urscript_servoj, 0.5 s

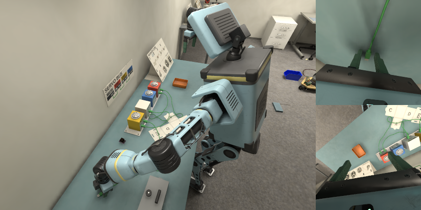R joints 127 33 -69 103 -67 115 -103, 406 -150 438, 0 0 -100, 0 100 0, 110. L joints 66 88 -82 67 88 -50 60, 315 776 21, 6 25 -97, -97 24 0, 36. Torso joints 464. Base. Camera -89 833 914, 45 -57 -69, -79 -62 0
servoj([2.2182, 0.5794, -1.2074, 1.7892, -1.1642, 2.0111, -1.7907]) # right
rq_move(0) # right
servoj([1.1570, 1.5363, -1.4243, 1.1639, 1.5395, -0.8670, 1.0465]) # left
rq_move(172) # left
set_torso([0.464])
set_base([0.000, 0.000, 0.0000])

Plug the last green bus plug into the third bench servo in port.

servoj([1.1558, 1.5357, -1.4248, 1.1629, 1.5406, -0.8652, 1.0455]) # left
rq_move(248) # left
set_base([0.000, 0.000, -0.0001])
